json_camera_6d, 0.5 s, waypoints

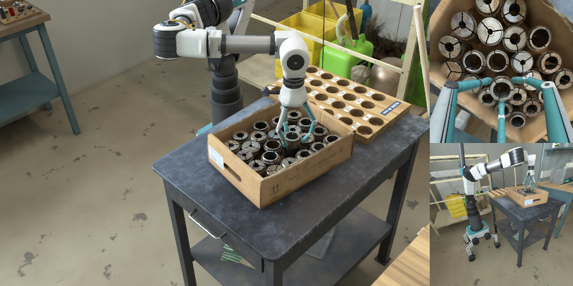R 241 -12 1401, 8 78 63, 69 -50 53, 51, tips 0 -31 198, 28 16 199, -28 17 199. Base. Camera 1771, -8 -78 -62
{"arm": {"position": [0.241, -0.012, 1.401], "rotation": [-0.719, -0.389, 0.576, 0.690, -0.498, 0.525], "gripper": 0.051, "thumb": [0.000, -0.031, 0.198], "index": [0.028, 0.016, 0.199], "middle": [-0.028, 0.017, 0.199]}, "base": [0.000, 0.000, 0.000]}

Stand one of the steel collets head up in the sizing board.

{"arm": {"position": [0.242, -0.128, 1.381], "rotation": [-0.720, -0.390, 0.574, 0.689, -0.498, 0.526], "gripper": 0.038, "thumb": [0.000, -0.013, 0.193], "index": [0.002, 0.001, 0.191], "middle": [-0.002, 0.001, 0.191]}, "base": [0.000, 0.000, 0.000]}
